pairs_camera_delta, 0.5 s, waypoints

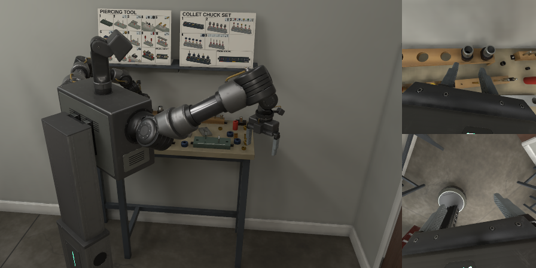R 237 50 1458, -1 89 46, 73 32 -60, 110. L -344 -178 2278, 22 38 90, 94 17 -31, 47. Base. Camera 1032, 1 -89 -46

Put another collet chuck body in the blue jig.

R: position x=+0 y=+0 z=+0 | L: position x=+7 y=-6 z=+45 rotation rx=+0.2 ry=+0.0 rz=+0.0 | base forward=+0 left=+0 turn_left=+0.0
